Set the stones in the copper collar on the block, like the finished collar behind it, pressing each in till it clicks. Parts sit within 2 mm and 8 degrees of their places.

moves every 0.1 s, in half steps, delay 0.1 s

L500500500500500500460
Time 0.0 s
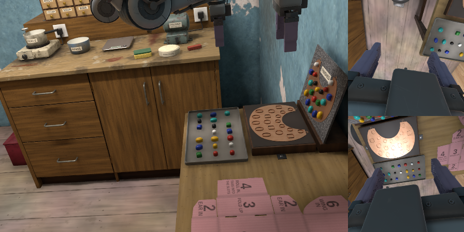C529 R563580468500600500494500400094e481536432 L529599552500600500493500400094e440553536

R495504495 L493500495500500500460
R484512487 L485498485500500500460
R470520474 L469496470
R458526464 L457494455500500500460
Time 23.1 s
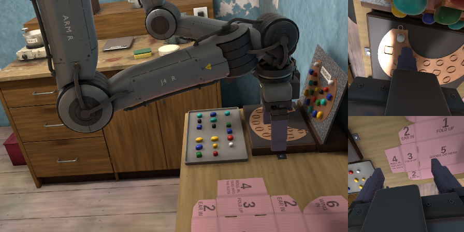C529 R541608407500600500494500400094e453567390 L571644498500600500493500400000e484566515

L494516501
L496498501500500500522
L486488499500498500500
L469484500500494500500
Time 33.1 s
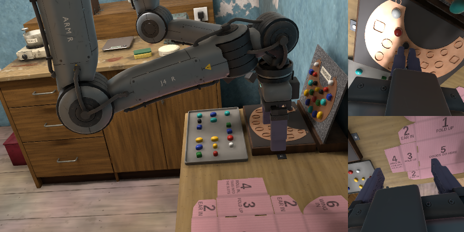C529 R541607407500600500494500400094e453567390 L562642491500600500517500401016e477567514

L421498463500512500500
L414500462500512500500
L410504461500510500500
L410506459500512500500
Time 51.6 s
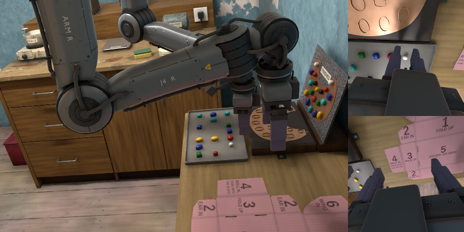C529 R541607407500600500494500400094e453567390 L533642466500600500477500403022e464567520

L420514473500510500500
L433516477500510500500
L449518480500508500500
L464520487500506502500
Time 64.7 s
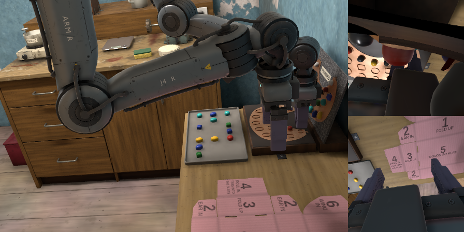C529 R541607407500600500494500400094e453567390 L575642467500600500493500400012e496562504

hold
hold
L500508500
L500514502
L500514500
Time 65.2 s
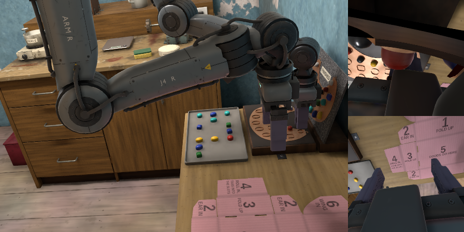C529 R541607407500600500494500400094e453567390 L575642467500600500493500400012e497562504

L500512500
L500510500
L500508500500500500510
L500504500500500500506
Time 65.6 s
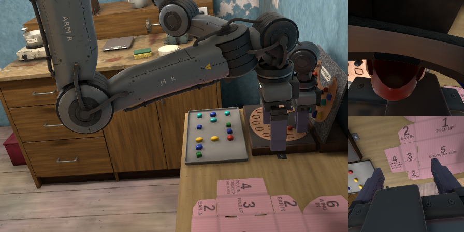C529 R541607407500600500494500400094e453567390 L575645467500600500493500400012e497562503

hold
hold
hold
hold
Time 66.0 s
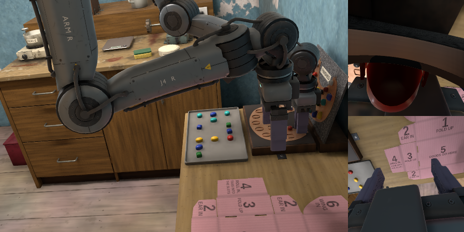C529 R541607407500600500494500400094e453567390 L575646467500600500493500400022e498562503

L500498500
L500492500
L500486500
L500486500
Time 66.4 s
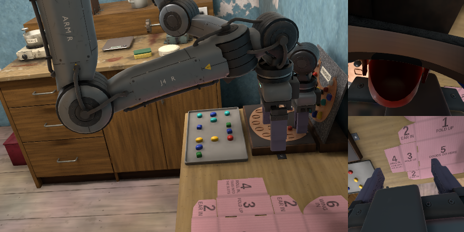C529 R541607407500600500494500400094e453567390 L575645467500600500493500400018e497562503

L500490500
hold
hold
L500500500500500500482
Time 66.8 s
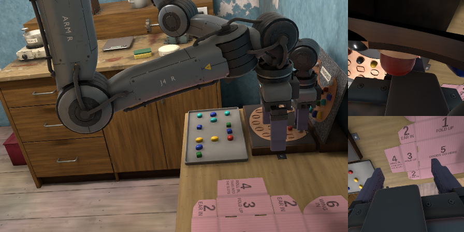C529 R541607407500600500494500400094e453567390 L575643467500600500493500400018e497562504

hold
hold
hold
hold
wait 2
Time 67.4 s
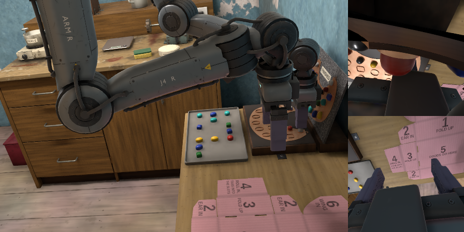C529 R541607407500600500494500400094e453567390 L575643467500600500493500400000e497562504

L498506500
L498512502
L496518501
L493524503
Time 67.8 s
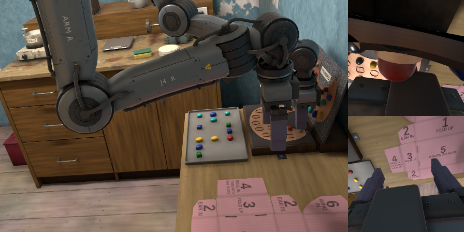C529 R541607407500600500494500400094e453567390 L575643467500600500493500400000e497562504

L491530504
L489536506
L489538506
hold
hold
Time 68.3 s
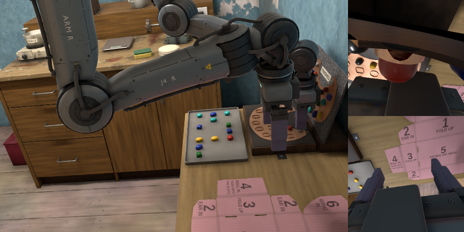C529 R541608407500600500494500400094e453567390 L575644467500600500493500400000e496562504

L493516503
L498496502502498500524
L487488506502496500500
L473484511500496500500
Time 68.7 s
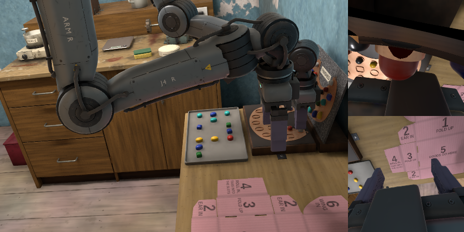C529 R541608407500600500494500400094e453568390 L575643467500600500494500400000e496562504

L454488518498494500500
L438494525500492500500
L425500531500492500500
L419500532500492500500
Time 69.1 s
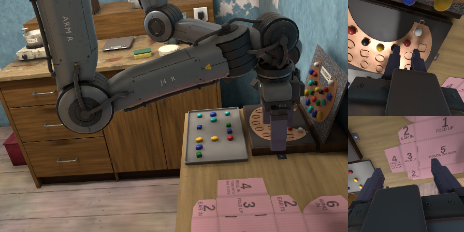C529 R541607407500600500494500400094e453567390 L564641472500600500499500400024e485566508

L417504533500490500500
L417506533500490500500
L417508533500490500500
L418512534500490500500
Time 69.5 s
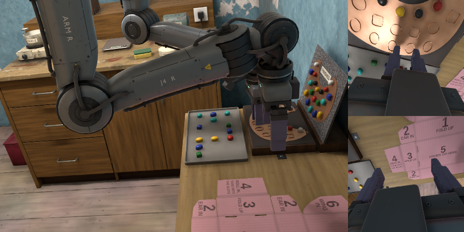C529 R541607407500600500494500400094e453567391 L545641479500600500506500400024e467568517

L427514529500492502500
L436516525500492502500
L452518520502492500500
L465520516502494500500e478494520
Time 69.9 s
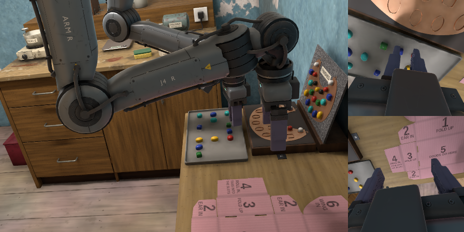C529 R541607407500600500494500400094e453567390 L530645486500600500513500401024e452566523

L482516507
L493510503
hold
hold
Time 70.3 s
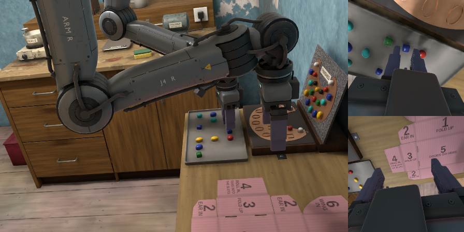C529 R541607407500600500494500400094e453567390 L526647487500600500515500401024e449565525

hold
L500510500500502500500
L500518500
L500520500
L502518500
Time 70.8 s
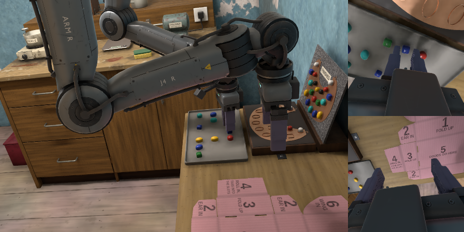C529 R541607407500600500494500400094e453567390 L526649487500600500514500401024e449565525

L502514500
L500508500
L498504500
hold
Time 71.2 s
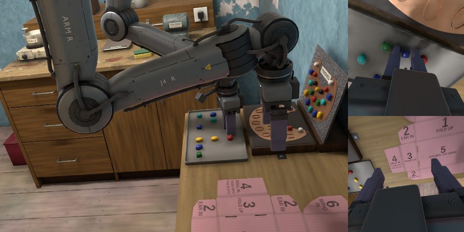C529 R541607407500600500494500400094e453567390 L526652487500600500514500401024e450565524

L500502500500500500476
hold
hold
hold
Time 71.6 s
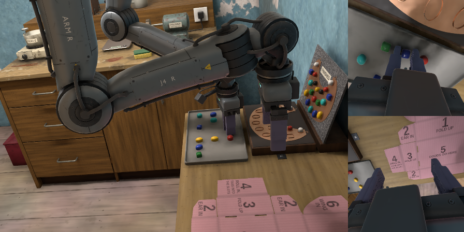C529 R541607407500600500494500400094e453567390 L526653487500600500514500401016e450565524

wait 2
L500498500
L500488500
L502478500
L513466506500504500500
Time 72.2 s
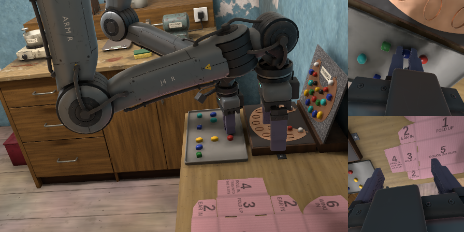C529 R541607407500600500494500400094e453567390 L526652487500600500514500401015e450565524

L530458514500506500500
L554460524500508500500
L573468532500508500500
L583478538500510500500
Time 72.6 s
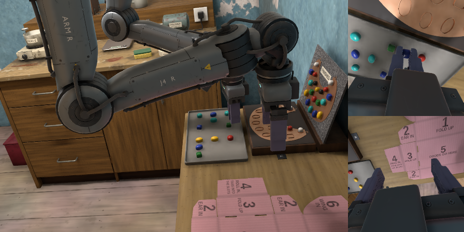C529 R541608407500600500494500400094e453567390 L535643491500600500509500400015e454566522

L586486538500510500500
L586492538500510500500
L584496538500510500500
L577498535500510500500
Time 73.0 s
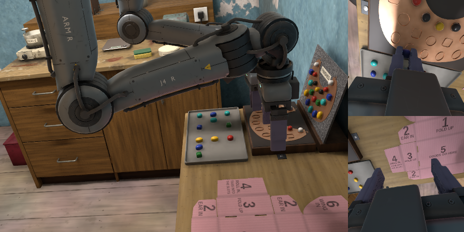C529 R541607407500600500494500400094e453567390 L554640499500600500501500400015e469568517

L568502531500510500500
L553506524500508498500
L539506517500506498500
L522506512
